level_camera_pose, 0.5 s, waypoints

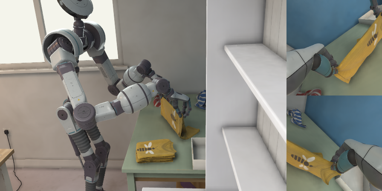R 185 735 1604, 9 100 2, 97 -9 23, 0, tips 20 45 154, 30 64 155, 5 65 155. L 95 745 1958, 7 100 2, -99 7 12, 0, tips 22 -47 154, 31 -65 156, 6 -62 153. Base. Camera 1685, -2 35 94, 100 7 0
R546684651509600502597491523000t500500500i500500500m500500500 L524686739507600502401507512000t500500500i500500500m500500500 B500500500

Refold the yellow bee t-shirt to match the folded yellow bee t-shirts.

R574714658539592509589460523000t505535485i498478490m502489494 L549714745539591509409540490000t503466485i497525489m501507496
